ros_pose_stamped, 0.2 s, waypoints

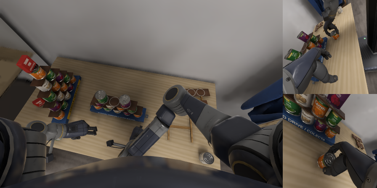R 204 30 47, 0 0 -100, 94 -34 0, 53, tips 15 12 125, 23 80 126, 6 80 126, -10 40 66, -21 40 59. L 203 291 116, 0 0 -100, -31 95 0, 68, tips 15 -5 125, 24 -88 125, 6 -88 125, -10 -40 66, -21 -39 59. Base. Head 0 63. Camera 95 2 811, 45 0 -89, 0 -100 0
right_pose: {position: {x: 0.2044, y: 0.0302, z: 0.0473}, orientation: {x: -0.820, y: -0.573, z: -0.001, w: 0.002}}
right_gripper: {position: 0.0532}
right_thumb: {thumb_x: 0.0153, thumb_y: 0.0117, thumb_z: 0.1246}
right_index: {index_x: 0.0234, index_y: 0.0798, index_z: 0.1256}
right_middle: {middle_x: 0.0062, middle_y: 0.0799, middle_z: 0.1257}
right_ring: {ring_x: -0.0102, ring_y: 0.0402, ring_z: 0.0657}
right_little: {little_x: -0.0213, little_y: 0.0396, little_z: 0.0591}
left_pose: {position: {x: 0.2033, y: 0.2909, z: 0.1164}, orientation: {x: -0.159, y: 0.987, z: -0.001, w: 0.001}}
left_gripper: {position: 0.0684}
left_thumb: {thumb_x: 0.0151, thumb_y: -0.0048, thumb_z: 0.1245}
left_index: {index_x: 0.0239, index_y: -0.0882, index_z: 0.1254}
left_middle: {middle_x: 0.0061, middle_y: -0.0883, middle_z: 0.1254}
left_ring: {ring_x: -0.0100, ring_y: -0.0402, ring_z: 0.0657}
left_little: {little_x: -0.0211, little_y: -0.0388, little_z: 0.0595}
base: {forward: 0.0000, left: 0.0000, turn_left: 0.000}
head: {pan: -0.002, tilt: 1.100}

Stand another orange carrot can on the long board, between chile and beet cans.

right_pose: {position: {x: 0.2042, y: 0.0302, z: 0.0474}, orientation: {x: -0.820, y: -0.573, z: -0.001, w: 0.002}}
right_gripper: {position: 0.0373}
right_thumb: {thumb_x: 0.0153, thumb_y: 0.0157, thumb_z: 0.1246}
right_index: {index_x: 0.0234, index_y: 0.0778, index_z: 0.1256}
right_middle: {middle_x: 0.0062, middle_y: 0.0779, middle_z: 0.1257}
right_ring: {ring_x: -0.0103, ring_y: 0.0404, ring_z: 0.0653}
right_little: {little_x: -0.0210, little_y: 0.0396, little_z: 0.0591}
left_pose: {position: {x: 0.2033, y: 0.2908, z: 0.1164}, orientation: {x: -0.159, y: 0.987, z: -0.001, w: 0.001}}
left_gripper: {position: 0.0686}
left_thumb: {thumb_x: 0.0152, thumb_y: -0.0046, thumb_z: 0.1246}
left_index: {index_x: 0.0239, index_y: -0.0883, index_z: 0.1254}
left_ring: {ring_x: -0.0100, ring_y: -0.0403, ring_z: 0.0658}
left_little: {little_x: -0.0208, little_y: -0.0388, little_z: 0.0601}
